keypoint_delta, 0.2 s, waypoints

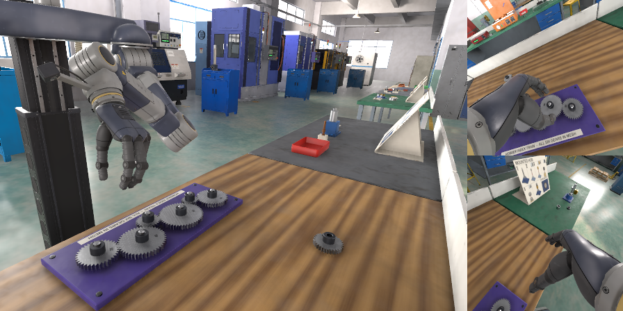R -350 78 293, 34 94 -3, -38 10 -92, 96, tips 15 -12 123, 21 106 124, 4 106 125, -13 107 122, -28 104 102. L -209 221 478, -11 97 -23, -88 1 47, 48, tips 15 -15 124, 24 -78 126, 6 -78 125, -10 -41 64, -22 -40 57. Base. Camera 379, 2 33 94, 100 -5 0

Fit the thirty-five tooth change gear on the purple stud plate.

R501500500499500500499500500 L508500520496500501504500499t500501500i500500500m500500500r500500502l500500502 B500500500
